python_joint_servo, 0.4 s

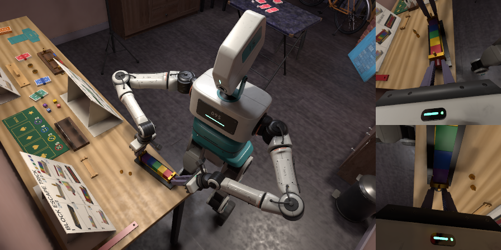R joints 84 56 -97 126 -104 97 -16, 351 -284 42, -2 -27 -96, 100 -6 0, 23. L joints 80 42 -108 125 -120 28 -3, 356 -35 43, 12 -72 -69, -98 2 -19, 21. Torso joints 373. Base. Camera 872 314 1192, -55 -34 -76, -61 79 8
right.servo_j([1.462, 0.982, -1.687, 2.194, -1.815, 1.701, -0.281])
right.gripper.move(0.023)
left.servo_j([1.405, 0.736, -1.894, 2.173, -2.091, 0.487, -0.047])
left.gripper.move(0.021)
torso.move(0.373)
base.move(0.000, 0.000, 0.000)

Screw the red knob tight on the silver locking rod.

right.servo_j([1.462, 0.981, -1.685, 2.190, -1.810, 1.701, -0.274])
right.gripper.move(0.000)
left.servo_j([1.363, 0.748, -1.864, 2.202, -2.210, 0.521, 0.012])
left.gripper.move(0.000)
